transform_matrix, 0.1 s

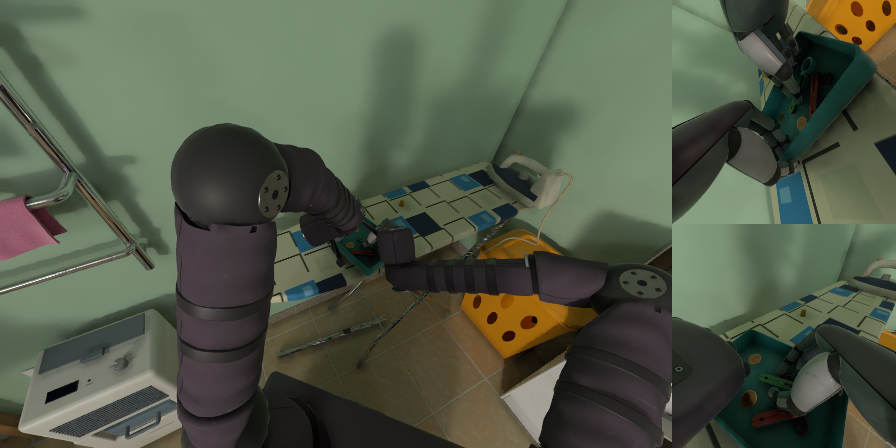R 602 122 808, 17 51 -85, 95 -31 0, 9, tips 15 23 139, 15 61 140, 7 35 80, -9 32 70, -22 32 63. L 569 219 812, 25 40 -88, -85 53 0, 0, tips 15 -33 140, 20 -48 140, 4 -47 140, -13 -47 137, -27 -45 121. Camera 49 27 1448, 66 23 -72, 33 -94 0
right matrix: 0.261 0.951 0.165 0.602 0.806 -0.309 0.505 0.122 0.531 0.001 -0.847 0.808; gripper: 0.009; thumb: 0.015 0.023 0.139; index: 0.015 0.061 0.140; middle: 0.007 0.035 0.080; ring: -0.009 0.032 0.070; little: -0.022 0.032 0.063
left matrix: -0.467 -0.849 0.246 0.569 -0.750 0.528 0.399 0.219 -0.469 0.002 -0.883 0.812; gripper: 0.000; thumb: 0.015 -0.033 0.140; index: 0.020 -0.048 0.140; middle: 0.004 -0.047 0.140; ring: -0.013 -0.047 0.137; little: -0.027 -0.045 0.121

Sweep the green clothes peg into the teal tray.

right matrix: 0.261 0.951 0.165 0.601 0.806 -0.309 0.505 0.122 0.531 0.001 -0.847 0.818; gripper: 0.010; index: 0.015 0.061 0.141
left matrix: -0.465 -0.850 0.246 0.569 -0.750 0.526 0.400 0.219 -0.470 0.001 -0.883 0.812; gripper: 0.002; thumb: 0.015 -0.031 0.140; index: 0.020 -0.050 0.140; middle: 0.004 -0.049 0.140; ring: -0.013 -0.049 0.137; little: -0.027 -0.047 0.121
